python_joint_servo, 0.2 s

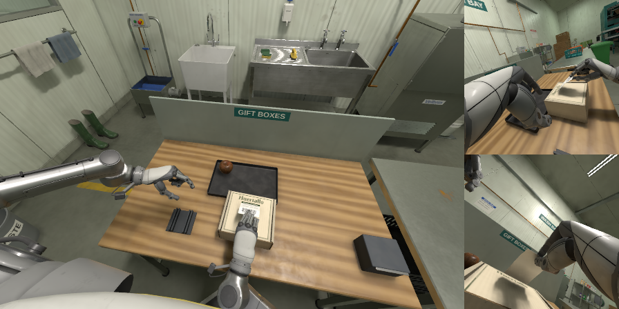R joints 0 11 -69 87 -107 -77 108, 412 32 170, 93 -6 -35, 35 -2 93, 0, tips 17 43 133, 18 54 135, 7 49 68, -11 47 60. L joints 0 78 -25 122 134 -29 -54, 423 279 207, -2 -57 -82, -62 65 -43, 35, tips 13 -15 134, 16 -86 136, 7 -47 81, -11 -44 72. Torso joints 880. Camera 130 22 779, 66 16 -73, 24 -97 0
right.servo_j([-0.005, 0.194, -1.204, 1.527, -1.861, -1.343, 1.882])
right.gripper.move(0.000)
right.move_thumb(0.017, 0.043, 0.133)
right.move_index(0.018, 0.054, 0.135)
right.move_middle(0.007, 0.049, 0.068)
right.move_ring(-0.011, 0.047, 0.060)
left.servo_j([0.002, 1.368, -0.445, 2.124, 2.335, -0.508, -0.948])
left.gripper.move(0.035)
left.move_thumb(0.013, -0.015, 0.134)
left.move_index(0.016, -0.086, 0.136)
left.move_middle(0.007, -0.047, 0.081)
left.move_ring(-0.011, -0.044, 0.072)
torso.move(0.880)

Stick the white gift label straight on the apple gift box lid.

right.servo_j([-0.006, 0.194, -1.203, 1.528, -1.860, -1.342, 1.880])
right.move_thumb(0.017, 0.053, 0.129)
right.move_index(0.021, 0.043, 0.130)
right.move_middle(0.007, 0.048, 0.068)
left.move_thumb(0.013, -0.016, 0.134)
left.move_index(0.016, -0.086, 0.135)
